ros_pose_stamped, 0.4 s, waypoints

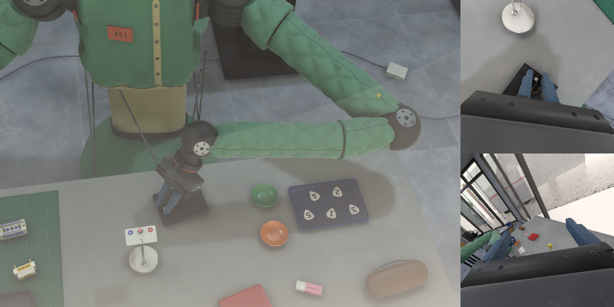R 816 -354 406, 39 92 -7, 89 -39 -23, 110. L 559 63 32, 37 -41 -83, -74 -67 0, 19. Camera 1330 81 1411, -55 9 -83, 6 100 7
right_pose: {position: {x: 0.8160, y: -0.3544, z: 0.4061}, orientation: {x: -0.652, y: -0.332, z: -0.521, w: 0.440}}
right_gripper: {position: 0.1100}
left_pose: {position: {x: 0.5585, y: 0.0628, z: 0.0319}, orientation: {x: 0.875, y: -0.390, z: 0.264, w: 0.116}}
left_gripper: {position: 0.0190}

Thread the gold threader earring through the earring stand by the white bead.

right_pose: {position: {x: 0.8159, y: -0.3543, z: 0.4062}, orientation: {x: -0.652, y: -0.333, z: -0.521, w: 0.439}}
left_pose: {position: {x: 0.5585, y: 0.0626, z: 0.0295}, orientation: {x: 0.874, y: -0.389, z: 0.267, w: 0.118}}
left_gripper: {position: 0.0060}
